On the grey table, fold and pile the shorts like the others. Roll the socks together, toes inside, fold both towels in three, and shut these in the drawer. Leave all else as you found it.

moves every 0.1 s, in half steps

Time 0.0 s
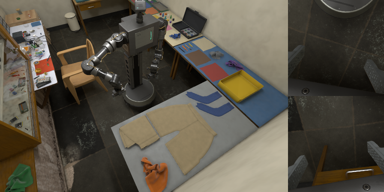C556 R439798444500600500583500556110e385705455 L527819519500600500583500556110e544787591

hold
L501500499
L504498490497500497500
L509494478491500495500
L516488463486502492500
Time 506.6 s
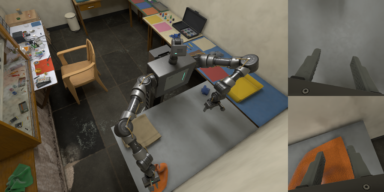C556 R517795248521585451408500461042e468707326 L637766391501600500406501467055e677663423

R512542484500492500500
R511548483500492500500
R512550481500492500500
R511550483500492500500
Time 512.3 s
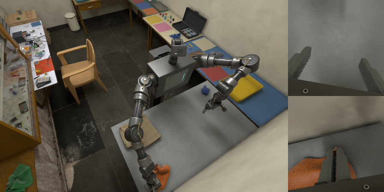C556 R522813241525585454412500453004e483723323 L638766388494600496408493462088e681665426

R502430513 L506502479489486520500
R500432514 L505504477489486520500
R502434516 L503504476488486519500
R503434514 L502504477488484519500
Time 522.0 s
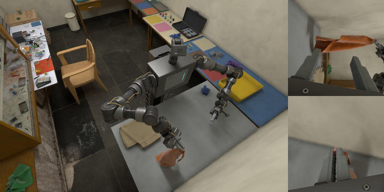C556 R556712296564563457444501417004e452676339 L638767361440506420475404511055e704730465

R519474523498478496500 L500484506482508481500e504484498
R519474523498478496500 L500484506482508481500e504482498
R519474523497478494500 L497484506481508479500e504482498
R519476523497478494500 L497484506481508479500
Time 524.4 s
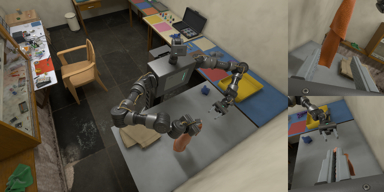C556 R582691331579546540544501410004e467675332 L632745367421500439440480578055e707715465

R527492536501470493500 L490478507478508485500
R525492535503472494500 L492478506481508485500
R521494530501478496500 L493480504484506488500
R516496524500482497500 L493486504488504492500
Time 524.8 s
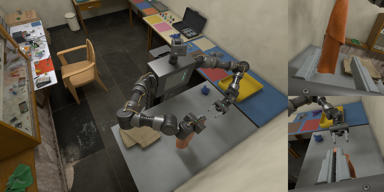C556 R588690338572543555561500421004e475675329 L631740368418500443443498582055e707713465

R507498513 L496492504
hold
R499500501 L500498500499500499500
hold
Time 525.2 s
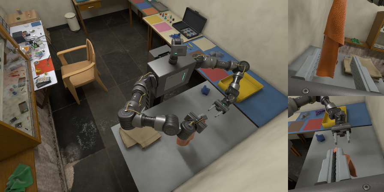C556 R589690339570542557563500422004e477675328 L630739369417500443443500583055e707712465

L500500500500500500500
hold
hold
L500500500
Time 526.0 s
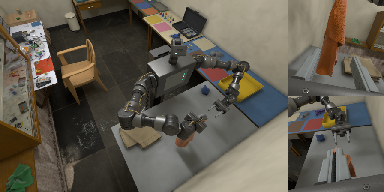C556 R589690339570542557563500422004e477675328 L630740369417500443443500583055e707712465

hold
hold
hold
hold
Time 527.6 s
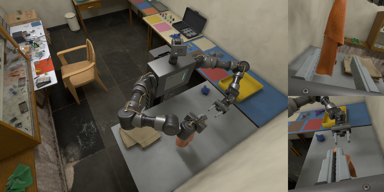C556 R589690339570542557563500422004e477675328 L630740369417500443443500583055e707712465

hold
hold
hold
hold
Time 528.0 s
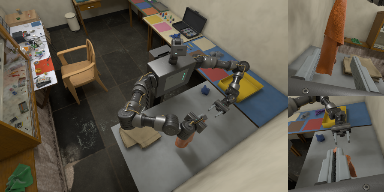C556 R589690339570542557563500422004e477675328 L630740369417500443443500583055e707712465

R500500500500494500500 L501500499500504500500
R499500501500490500500 L504500496503506500500
R500500503499484501500 L507500493504510501500
R500500503499478501500 L510500493507512501500
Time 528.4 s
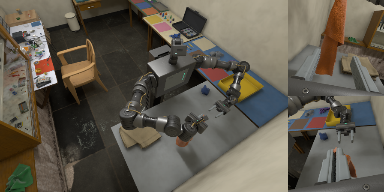C556 R588690339566543562569500428004e479675328 L631740368415501448448498585055e707712463

R499500504499476501500 L510500493507514501500
R499500504499476501500 L508498494506514500500
R496500504499476501500 L505498494504514501500
R497500503499476501500 L504498496504512501500
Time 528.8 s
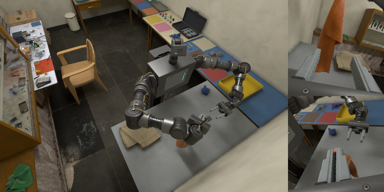C556 R588690340556544570579499438004e486671328 L633739367411502455455494589055e706711459

R497502503499476501500 L503498497507512501500
R499500504497476503500 L501498499507514501500
R497500506497476503500 L503498500507514501500
R497500506499476501500 L501498501506514500500
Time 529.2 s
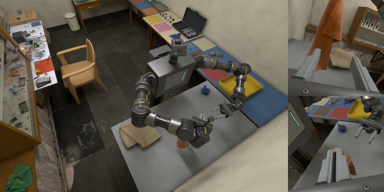C556 R588690340543546578588500452004e494667329 L633739366407503464464489593055e706711456

R497500503499476501500 L500496503504514501500
R497500503499476501500 L499496501504514501500
R497502503499476501500 L497496503507514501500
R497502506499476501500 L494494503510516498500
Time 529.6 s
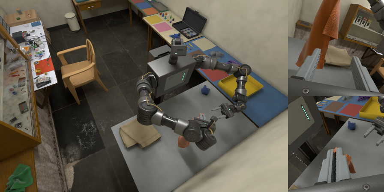C556 R587691341528547584595500468004e503664330 L633738367403504475474485595055e705711452

R497500506497476500500 L489494503510516498500
R496500504497476500500 L484494502510516498500
R497500503500476500500 L479494502510516498500
R497500503500476500500 L476492502510516498500
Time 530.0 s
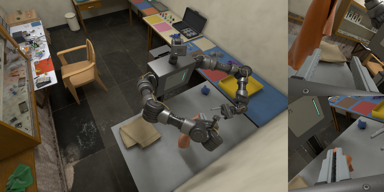C556 R587690342514548587599500484004e511661332 L630737367401506486485478596055e703709446

R497502503499476501500 L472490501508516497500
R496502504497476500500 L469490501510516498500
R497500506497476500500 L465490503508516500500
R499500504499476499500 L463488501508516500500
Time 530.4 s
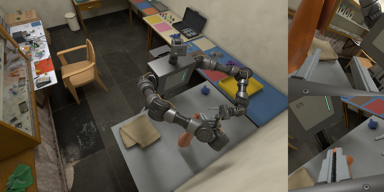C556 R586691342500549587600500500004e519660334 L623735367400508498496472596055e700708440

R499500504500476500500 L462488503508516497500
R497502503500478500500e524522495 L462488503508516497500
R497500503499486501500 L466490504507514498500
R497500500 L473492502506510500500
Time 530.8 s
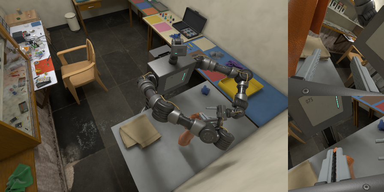C556 R586691343489550586599500512004e524663334 L617733368401509508505467594055e697706433

hold
L494498503
hold
hold
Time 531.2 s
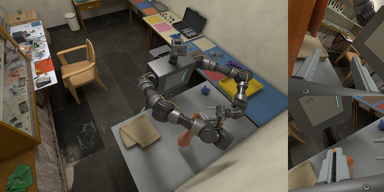C556 R586691343489550586599500512004e524663334 L615733368401509510506466594055e696706432

hold
hold
hold
hold
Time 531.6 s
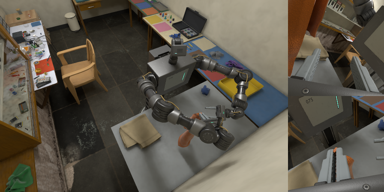C556 R586691343489550586599500512004e524663334 L615733368401509510506466594055e696706432

hold
hold
hold
hold
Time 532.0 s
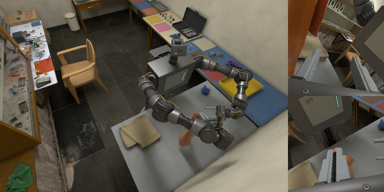C556 R586691343489550586599500512004e524663334 L615733368401509510506466594055e696706432

hold
hold
hold
hold
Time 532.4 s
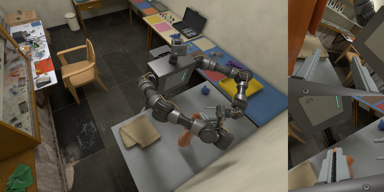C556 R586691343489550586599500512004e524663334 L615733368401509510506466594055e696706432

hold
hold
hold
hold
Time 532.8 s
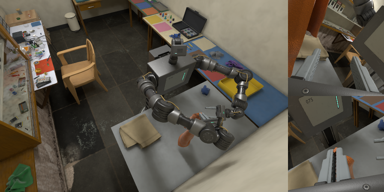C556 R586691343489550586599500512004e524663334 L615733368401509510506466594055e696706432

hold
hold
hold
hold
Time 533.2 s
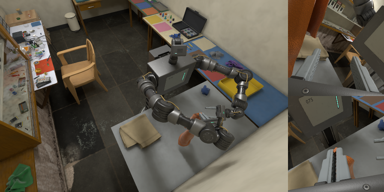C556 R586691343489550586599500512004e524663334 L615733368401509510506466594055e696706432

hold
hold
hold
hold
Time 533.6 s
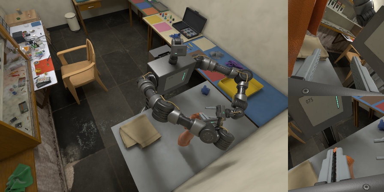C556 R586691343489550586599500512004e524663334 L615733368401509510506466594055e696706432

hold
hold
hold
hold
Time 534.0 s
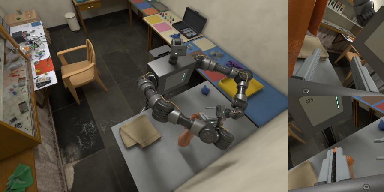C556 R586691343489550586599500512004e524663334 L615733368401509510506466594055e696706432

hold
hold
hold
hold
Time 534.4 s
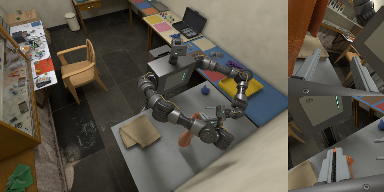C556 R586691343489550586599500512004e524663334 L615733368401509510506466594055e696706432

hold
hold
hold
hold
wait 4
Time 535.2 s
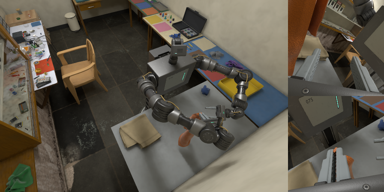C556 R586691343489550586599500512004e524663334 L615733368401509510506466594055e696706432

hold
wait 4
L496502502497496500485
L492504503494490500500
L489506506492482500500e513488524
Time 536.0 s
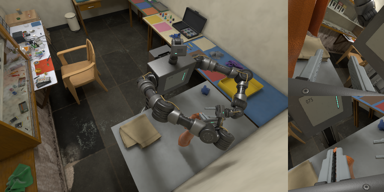C556 R586691343489550586599500512004e524663334 L614733368401509507504468595040e697706433

L487506507490476499500e517486535
L486508509487472499500
L486508509487472499500
L486510509487472499500
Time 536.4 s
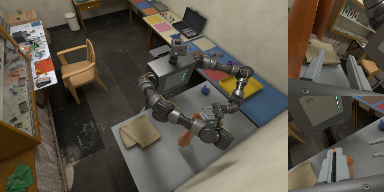C556 R586691343489550586599500512004e524663334 L611735369401509488486476596040e701705440

L486508509487472499500
L486508509486472500500
L486508509486474500500
L487508507487474499500
